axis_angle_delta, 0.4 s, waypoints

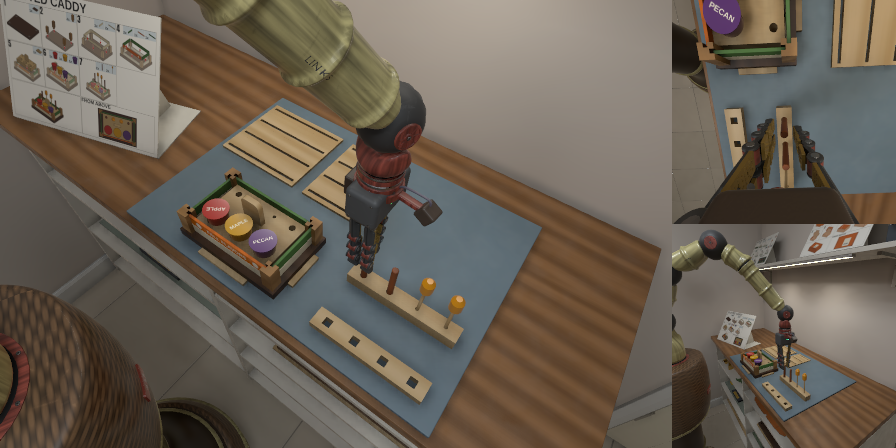R 610 -21 115, 0 0 -100, 91 41 0, 28. Base. Camera 358 -326 695, 32 52 -79, 87 -49 3

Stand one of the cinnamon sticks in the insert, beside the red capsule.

position: 0.1 0.0 -0.9; rotation: -0.73 0.68 -0.04 0.1; gripper: 0.0
base: 0.0 0.0 0.0
